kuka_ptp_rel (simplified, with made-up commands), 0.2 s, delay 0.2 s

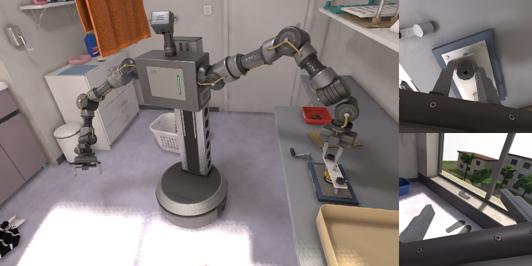R joints 35 56 -87 80 30 35 -142, 538 -302 707, 60 80 -7, 74 -52 41, 110. L joints -13 124 -52 79 -26 44 75, 247 800 906, 0 0 -100, 32 95 0, 35. Torso joints 631. Base. Camera 1077 644 1514, -74 -37 -56, -41 91 -7

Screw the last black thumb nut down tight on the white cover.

L: PTP_REL {A1 0.83, A2 -0.67, A3 0.95, A4 -0.51, A5 -2.52, A6 -0.31, A7 5.09}
